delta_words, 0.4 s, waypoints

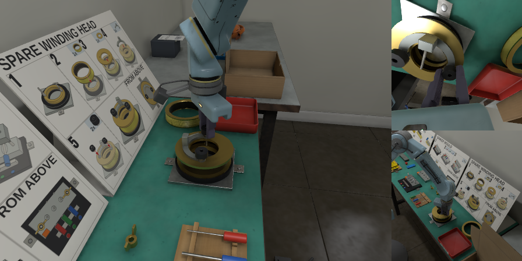R 18 317 487, 1 100 -1, -41 1 91, 24. Camera 1171, 0 56 83, 100 1 0

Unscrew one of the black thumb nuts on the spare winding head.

R left 7 near 8 ccw 52 close 24
